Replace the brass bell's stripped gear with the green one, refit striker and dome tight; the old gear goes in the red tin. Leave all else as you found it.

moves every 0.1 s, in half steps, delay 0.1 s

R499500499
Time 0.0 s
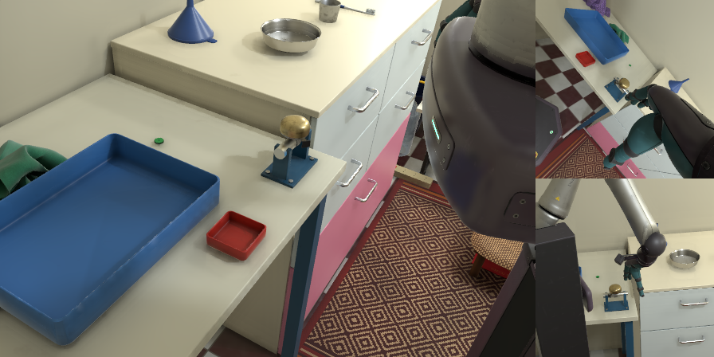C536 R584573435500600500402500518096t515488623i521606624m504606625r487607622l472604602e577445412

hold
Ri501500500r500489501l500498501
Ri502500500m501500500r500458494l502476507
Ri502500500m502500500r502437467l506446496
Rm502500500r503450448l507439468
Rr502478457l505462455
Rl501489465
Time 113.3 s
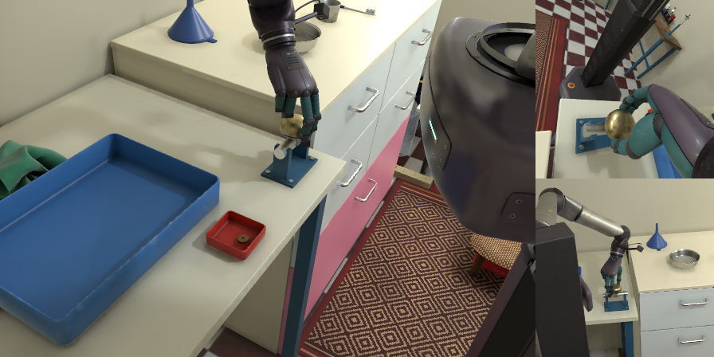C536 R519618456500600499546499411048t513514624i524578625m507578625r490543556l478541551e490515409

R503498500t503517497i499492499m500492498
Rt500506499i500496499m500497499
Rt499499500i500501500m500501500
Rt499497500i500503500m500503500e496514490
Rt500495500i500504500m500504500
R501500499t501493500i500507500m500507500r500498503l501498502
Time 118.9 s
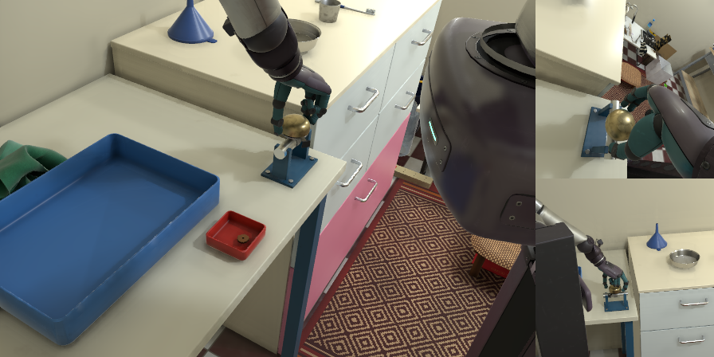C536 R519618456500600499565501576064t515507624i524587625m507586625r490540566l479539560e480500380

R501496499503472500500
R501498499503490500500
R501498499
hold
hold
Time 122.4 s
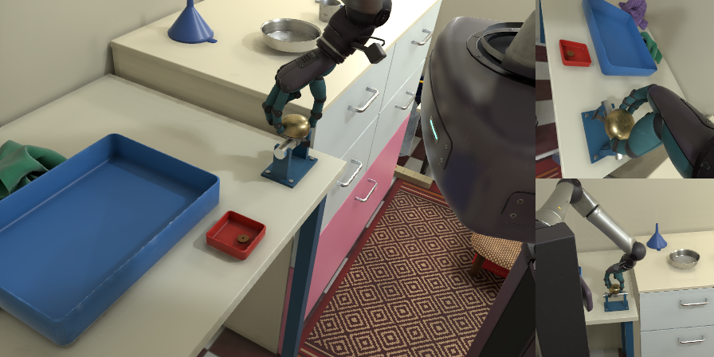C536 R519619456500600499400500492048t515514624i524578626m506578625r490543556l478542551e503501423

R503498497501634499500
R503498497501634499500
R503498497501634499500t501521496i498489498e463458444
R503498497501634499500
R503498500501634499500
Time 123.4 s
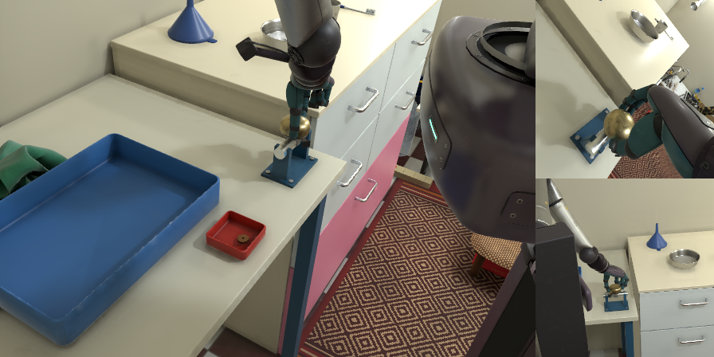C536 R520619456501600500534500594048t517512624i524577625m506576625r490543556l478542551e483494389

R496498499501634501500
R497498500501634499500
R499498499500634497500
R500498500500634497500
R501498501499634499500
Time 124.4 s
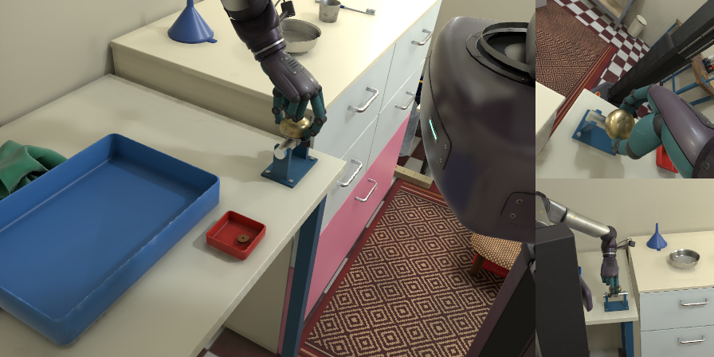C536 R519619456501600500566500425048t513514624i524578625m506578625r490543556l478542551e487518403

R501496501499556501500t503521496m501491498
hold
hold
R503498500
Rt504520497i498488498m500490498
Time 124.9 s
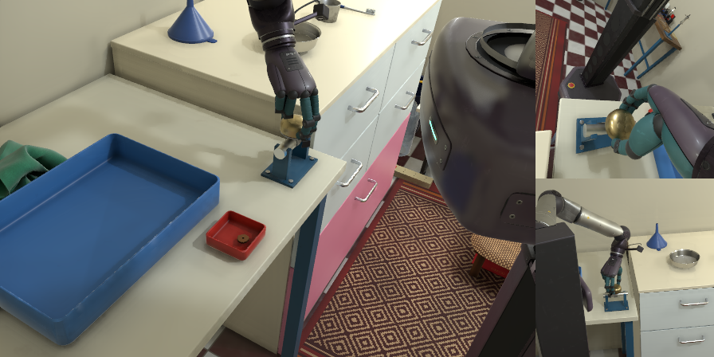C536 R519619456500600499546499411048t513515624i524578625m507578625r490543556l478542551e490518408

hold
R503496500t502511499i499493499m500494499
Rt500501500i500499500m500499500
Rt500498500i500502500m500502500
Rt500496500i500504500m500504500
Rt500493500i500508500m500507500r500499502l500499501
Rt501494500m500507500r500498504l501498503
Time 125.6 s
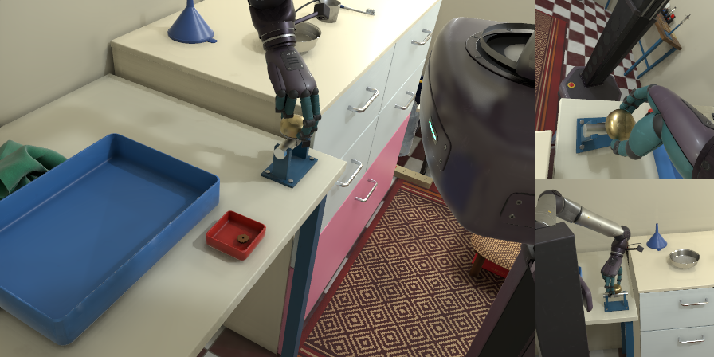C536 R519618456500600500546499411058t513510624i524583625m506583626r490543556l478542551e490517408

Rt502497500i500503500m500504500r501497505l501498506
Rm500501500r500499506l500500504
R501498499l500500503
R501494499r500500504l500500502
R501492499500490500500r500500502
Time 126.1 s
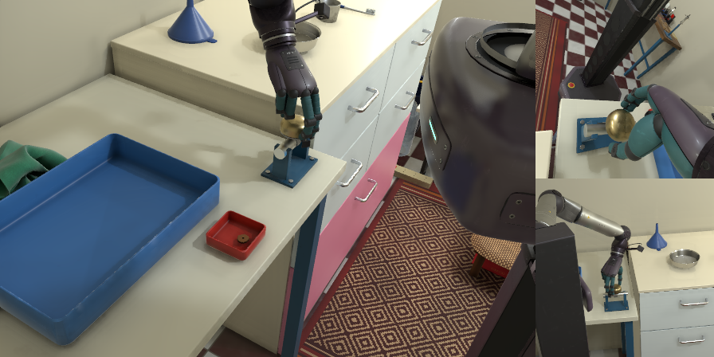C536 R519618456500600499546499411064t515507624i524586625m506587626r490541563l478540557e490517409

R501494499501470501500r500500502
R503498497501440501500l501500501
R501498496500406500500
R500498497501382499500e450504391
R500498497501370499500l500499501
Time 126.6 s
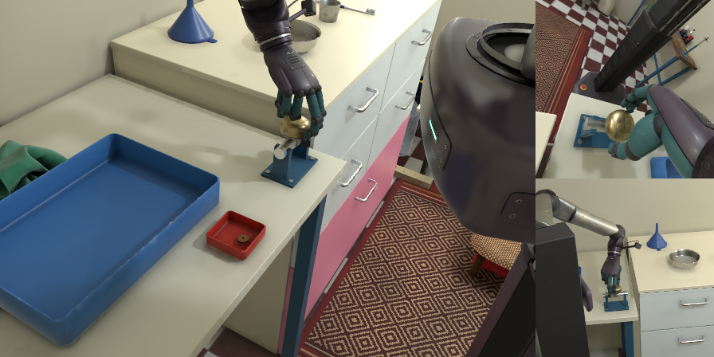C536 R519618456499600500582500443064t515507624i524586625m506587626r490540566l479540559e484517397

R501498499501366499500
R501498499501364499500
R501498499501364499500
R501498499501364499500
R503498497501366499500
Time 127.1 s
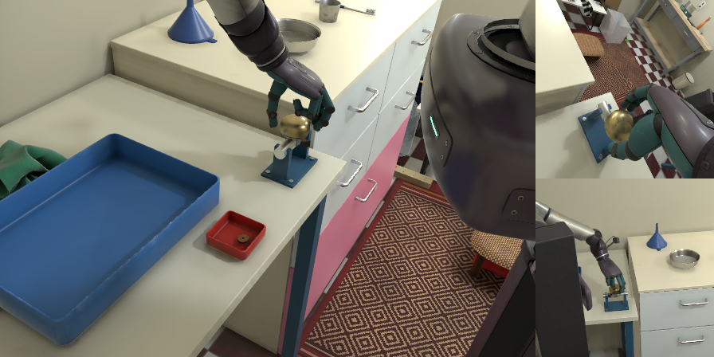C536 R519618456499600500593501538064t515507624i524586625m506587626r490540566l479539560e478511376

R504498499501368499500
R507498499501370499500
R504496501501368499500e577388655
R499496501503366500500
R493498499500364503500
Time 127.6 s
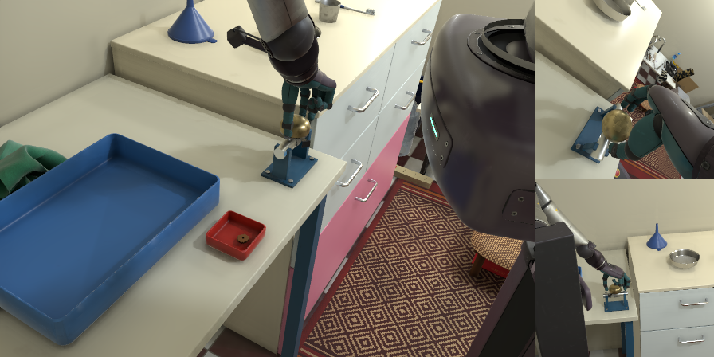C536 R521618456502600499530500595064t515507624i524586625m506587626r490540566l479539560e488490397

R491498494500364506500
R496498493497364506500e582500613
R499498493497364506500
R501500493497364503500
R503500494497366503500e545532559
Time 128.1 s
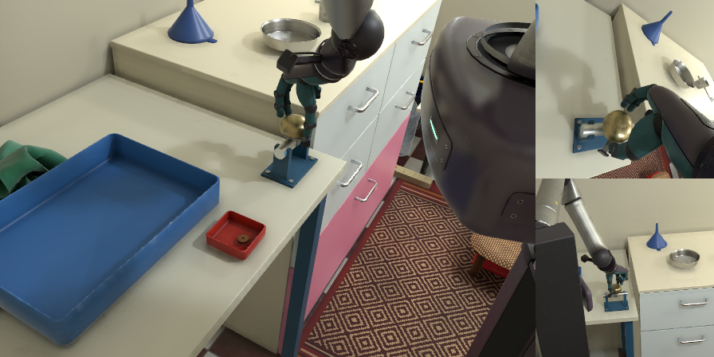C536 R519618456501600501435500576064t515507624i524586625m506587626r490540566l479539560e504489420

R504500496497366503500
R507498496497366503500
R508498497497364500500e503552520
R507498499497364500500e492556509
R506500497499364499500
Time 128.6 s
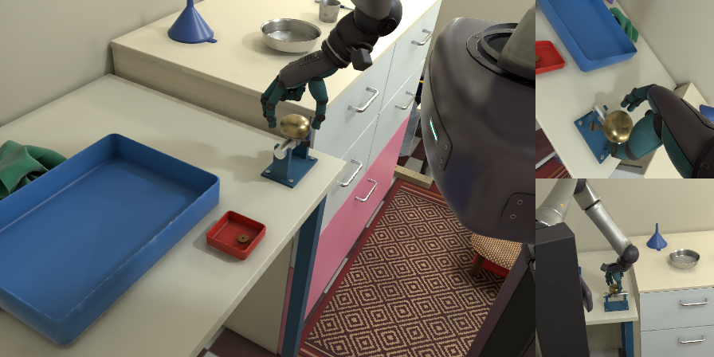C536 R519618456500600501401500487064t515507624i524586625m506587626r490540566l479539560e507498426

R504500499499366499500
R504498499499366499500
R504498499499366499500
R503498500499366499500
R503500500499366499500
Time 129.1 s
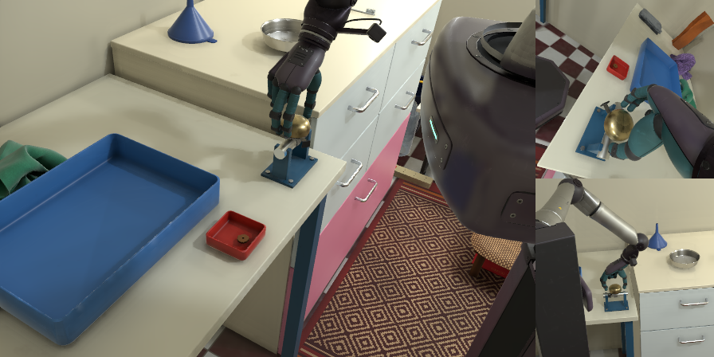C536 R519618456500600500458500409064t515507624i524586625m506587626r490540566l479539560e500508422

R501500499499366499500
R500498500500366500500
R500498497500366500500
R500498500500366500500
R501498499500364500500
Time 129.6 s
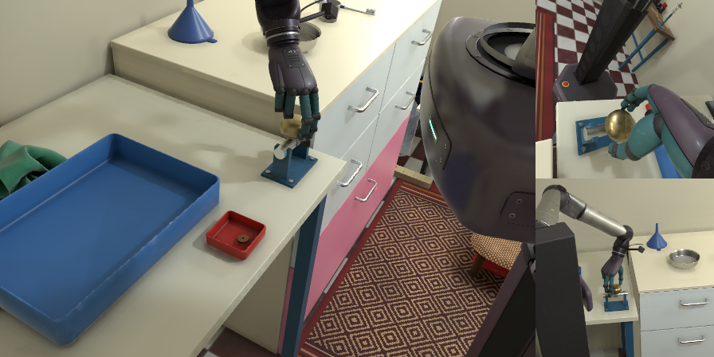C536 R519618456499600500562500422064t515507624i524586625m506587626r490540566l479539560e489513406

R501498499501364499500
R501498499501364499500
R500498497501366499500e460490381
R500498497501366499500e469490384
R501498499503366500500
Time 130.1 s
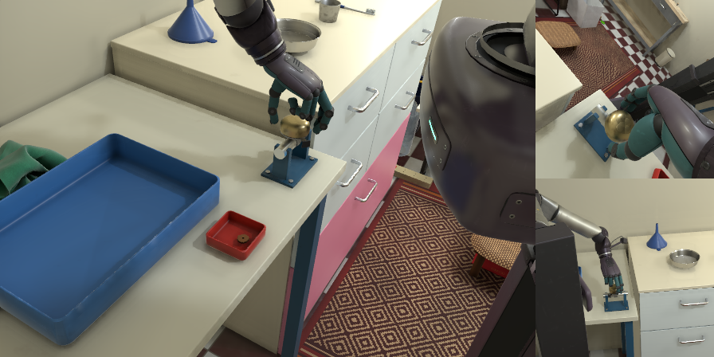C536 R519618456500600499600500501064t515507624i524586625m506587626r490540566l479539560e479511382

R501498499503364500500e491456441
R504498499503374500500
R504498499503394500500
R504496499503424500500
R501496499503456500500
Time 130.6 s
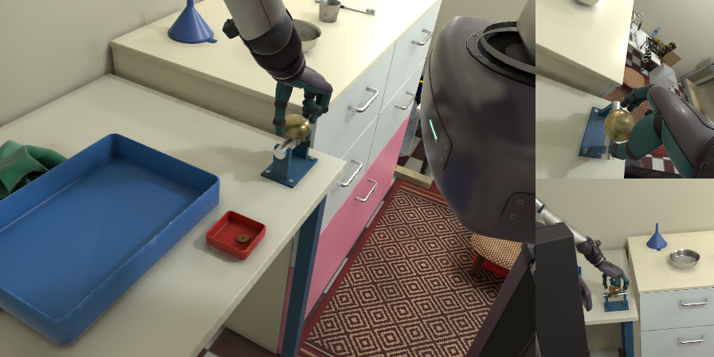C536 R519618456500600499557500582064t515507624i524586625m506587626r490540566l479539560e480498382

hold
hold
hold
hold
R503502500t500504500i500497500m500496500
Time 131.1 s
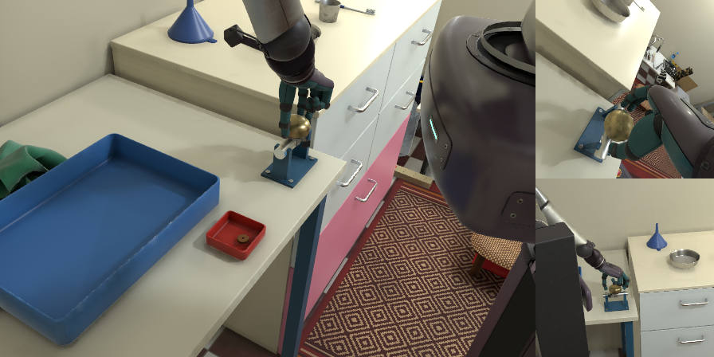C536 R519618456500600500550500587064t515507624i524586625m506587626r490540566l479539560e481496384

R503506500t500502500m500495500
Rt500509500i500496500m500496499r500500499l500500499
R503504500t500505500i500496500m500496500r500499500l501500500
R503502500500504500500t500505500i500495500m500495500r500500501
R503500500500510500500t500499500i500495500m500495500r500500501
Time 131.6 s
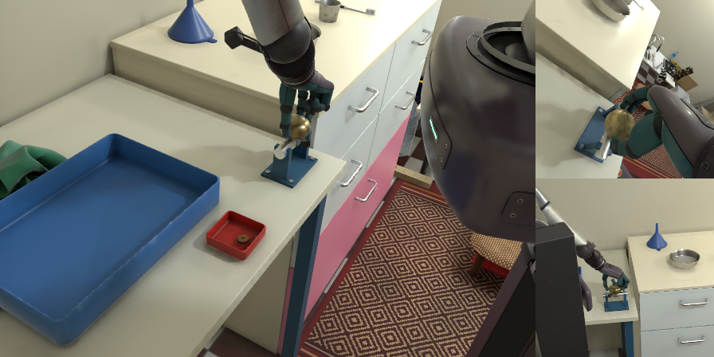C536 R519619456500600500550500586052t515512624i524580625m506580625r490540566l479539560e481497384

R503500500500530500500i500495500m500495500e481540453
R503500500500552500500t501508499i499497499m500497499r500500499l500500499
R499500499500582500500t502521497i499494499m500493498r500500497l500500498
R497498500501606501500t503531494i499489498m499489497l500500497
R499498501501622501500t503530494i499487498r500500497
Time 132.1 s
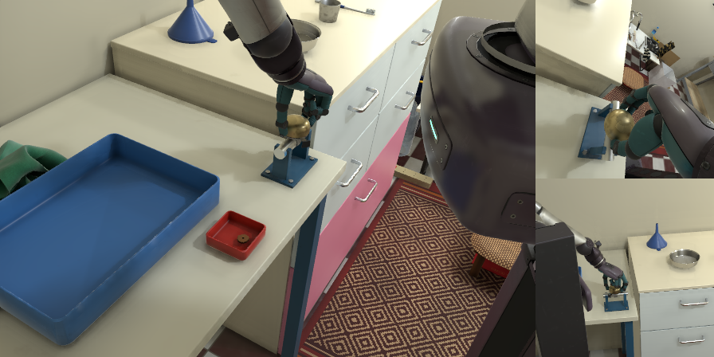C536 R519619455500600500587500549048t513514624i524578625m506577625r490540564l479539557e477511372

R501498501500630500500t504531494i498485498m500486497r500500497l501501497
R501498501499634499500m500485496r500500497
R501498501499636499500r500500497l501501498
R503498503500636500500t505529493r500500497l500500498
R504498501500636500500
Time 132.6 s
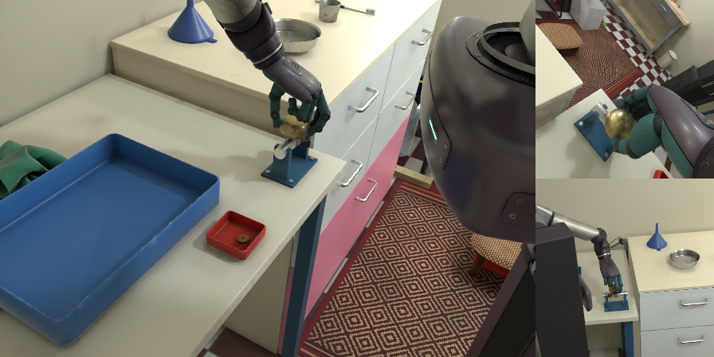C536 R519619455500600501593500464048t513515624i524578625m506578625r490540560l479540554e481521388

R504498501499634501500t505527494m500486496r500501497l500500498
R504498501499634501500
R504498501499636501500
R504498501499636501500i499486498m500487497r499501499l500501499
R504498501499636501500
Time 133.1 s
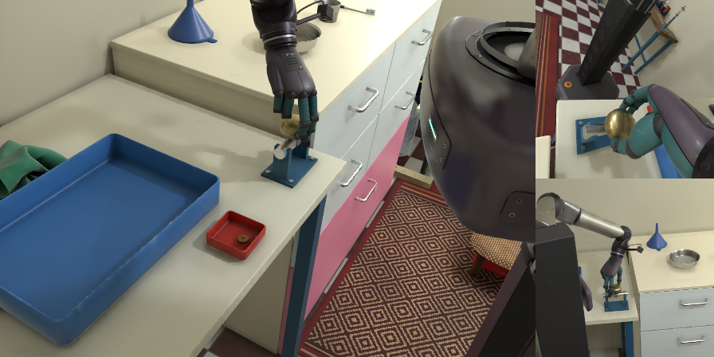C536 R519619456501600500520500402048t514515624i524578625m505577625r490541557l479540552e492519411

R506498500499636501500r500501499l500501499
R506498500500636500500t504526495r500502499l500501499
R506498500501636501500
R504498499501636501500
R504498499501638501500
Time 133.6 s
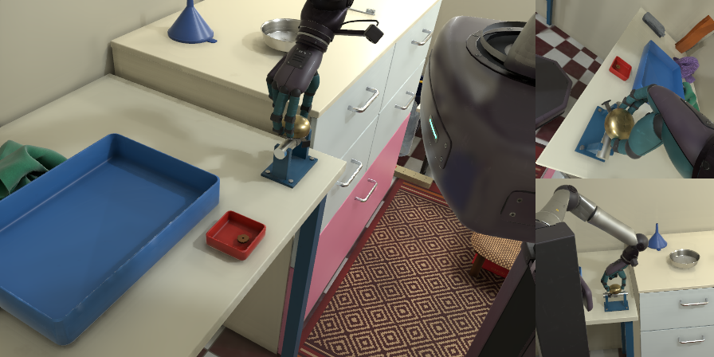C536 R519619456500600500429500429048t514515624i524578626m506577625r490543556l478542551e500511422

R504498499500638500500
R504498499500636500500t504525495i498487498m500488497
R504498499500636500500e503446492
R504498496500636500500
R504498496500636500500t502527494i498486497
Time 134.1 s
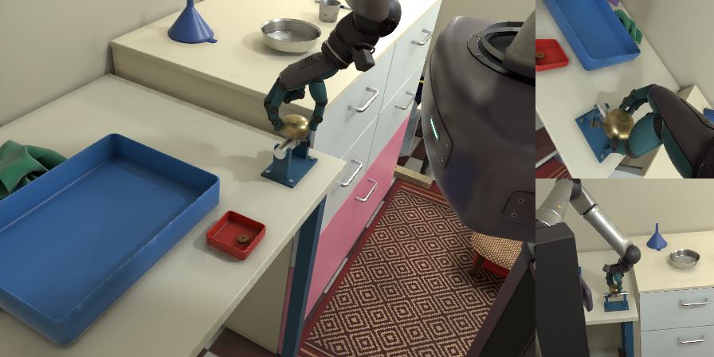C536 R519619456500600500403500522048t516514624i524578626m506577625r490543556l478542551e502499422

R503498497500634500500e474452458
R503498497500634500500
R501498496500634500500
R503496497501636499500
R503496497501636499500t502529494i498487498
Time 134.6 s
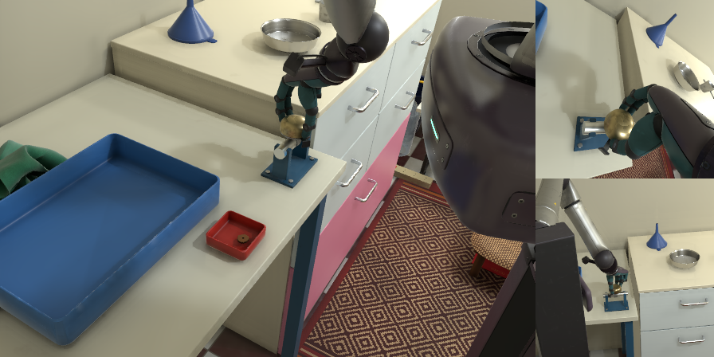C536 R519619456500600500466500594048t515513624i524577625m506576625r490543556l478542551e496491411

R503496497501636499500e425508369
R503498497500636500500
R503498497500636500500
R499498499501636501500e432614345
R496498499501636501500t501528494i499488498m501491497
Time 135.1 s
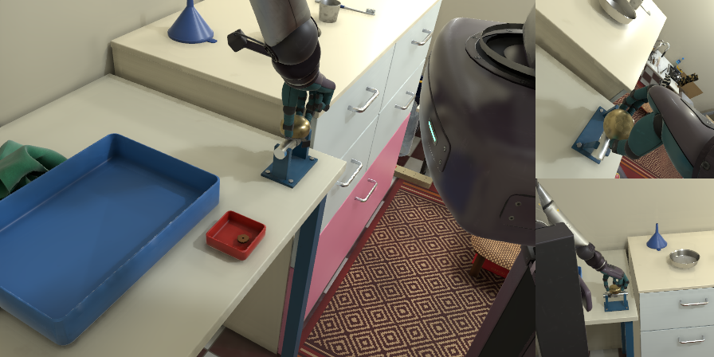C536 R520619456499600500568501573048t515513624i524577625m506575625r490543556l478542551e480500382

R496496499501636499500
R497496500500634497500
R500496500499634499500
R501496501499626499500t505525495i498488498
R501496501499616499500
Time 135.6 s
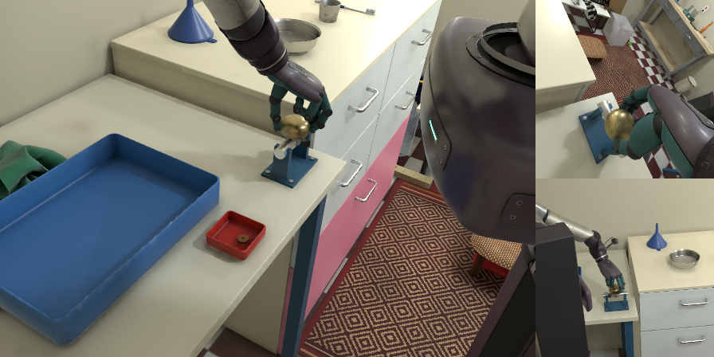C536 R519619455500600501600501493048t513514624i525577625m507578625r490543556l478542551e479517383

R501496501499602499500
R503496503497592500500t506525495
R503496503499582501500t506526495m500488497
R503496503499572501500
R503496503500562500500t506527495i497486498m500487497
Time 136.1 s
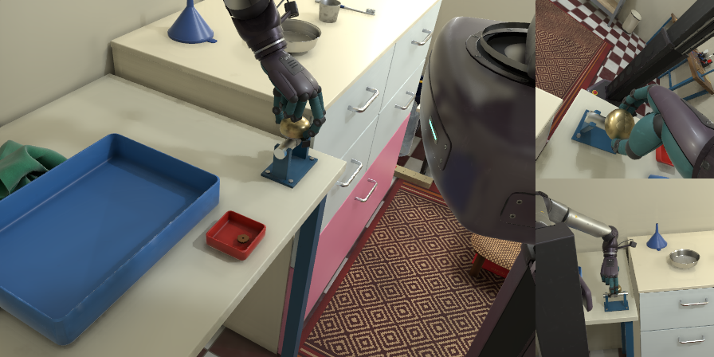C536 R519619455500600500571500429048t512515624i525578625m507578625r490543556l478542551e485518400

R503496503500554500500
R503496500500548500500
R503496500499540501500t509525495
R503496500499528501500
Rt511525496i498487498m499487497
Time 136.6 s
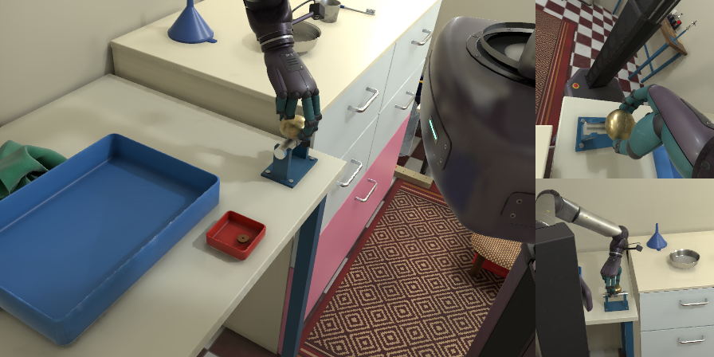C536 R519619456500600500547500412048t511515624i524578626m507578626r490543556l478542551e490517408

Re501502501
Rt512524496
hold
Rt511523496m499487497
R503498500500510500500
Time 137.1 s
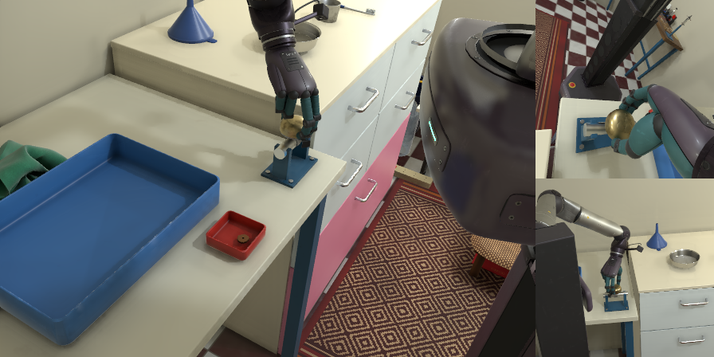C536 R519619456500600500547500412048t513515624i525578626m506578626r490543556l478542551e490517408

R503498500500524500500
R503498500500538500500
R501498499500546500500
R500498500500542500500
R500498500500528500500t512524495i496487497
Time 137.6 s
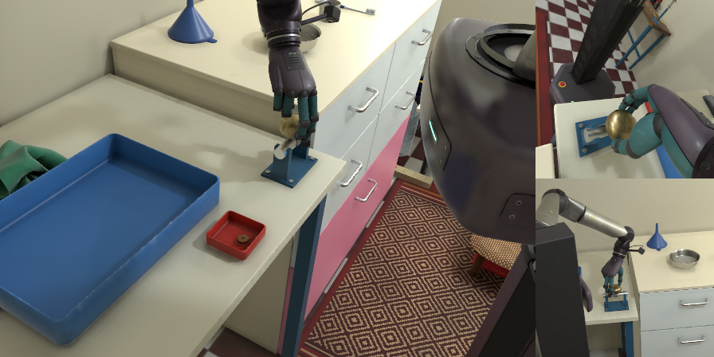C536 R519619456501600500526500403048t514515625i525577626m506579626r490543556l478542551e493516413

hold
Rt506525495m499486496
Rt506527493i498486497m499484495
Rt505529493m500483495
Rt504523495i498488498m500486496
Rt502509499i499496499m500495499
Rt500499500i500501500m499501500
R499498499t500497500i499503500m499503500
Rt500495500i499504500m499504500
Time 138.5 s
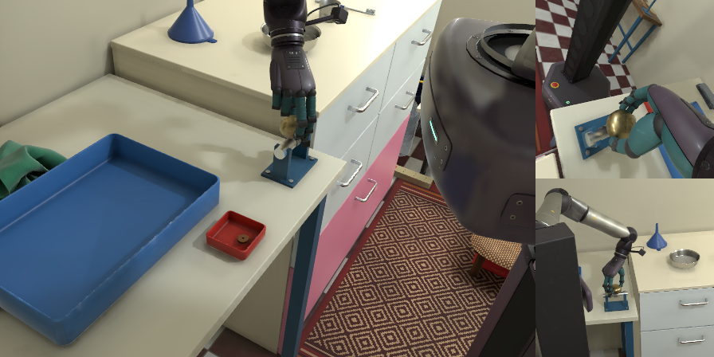C536 R519619456501600500520499402052t517513625i524580625m506581626r490543556l478542551e494516414

Rt499486500i499514500m500513500r500499502l500499501
Rt499488500i500514500m500511500r500498506l501498505
Rt498493500i500508500m500506499r500499504l500499504
Rr500497504l501499506
Ri501505500r500498504
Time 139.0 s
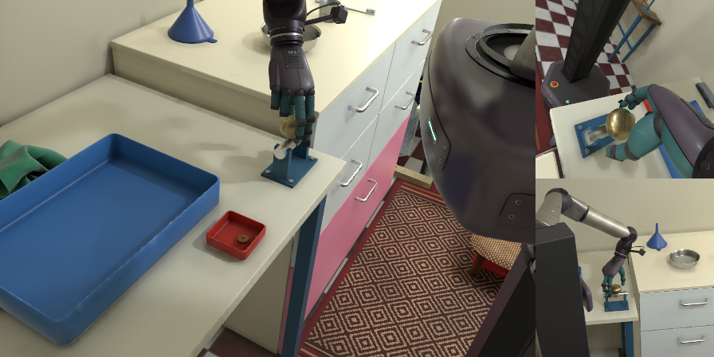C536 R519619456500600500520500402074t516501625i523588626m506592625r490541561l478540556e494516414

R503496494i501506499l501499504
R503486494i501507499l500500502
R503472494i501508499r500500502l500500501
R501450496e491474489
R501430499i500501500r500501501e490462484
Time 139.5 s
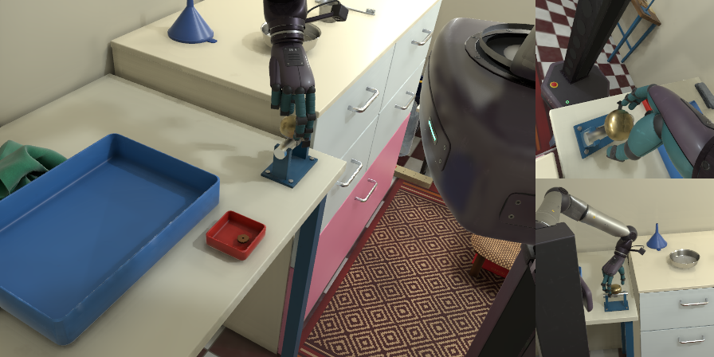C536 R519616456500600500520500402077t515501625i524595625m506592625r490539565l479539559e493513413

R501410499i500497500r500501501
R501400499
R501408499i500498500
R501428499i500499500
R503456497
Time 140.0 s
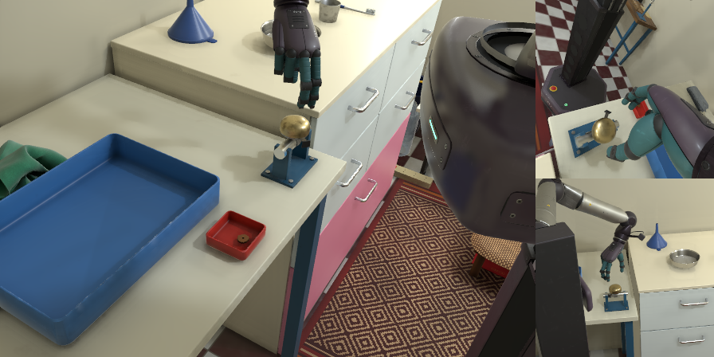C536 R519596456500600500520500402076t515501625i524592625m506592625r490540566l479539559e492501409

hold
hold
hold
hold
hold
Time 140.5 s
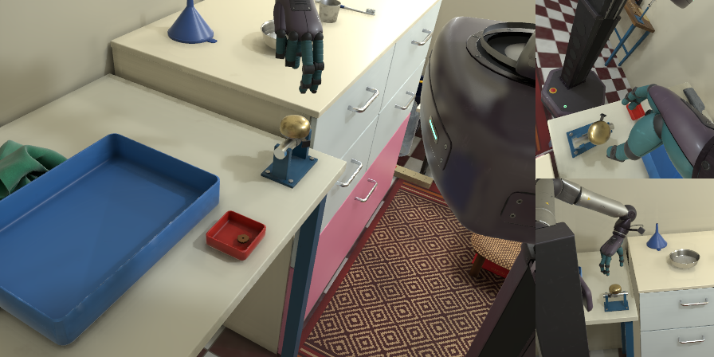C536 R519594456500600500520500402076t515501625i524592625m506592625r490540566l479539559e492499408

hold
hold
hold
hold
hold
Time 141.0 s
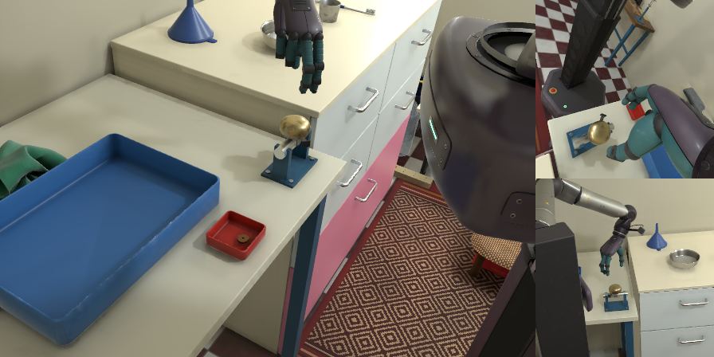C536 R519594456500600500520500402076t515501625i524592625m506592625r490540566l479539559e492500409

done
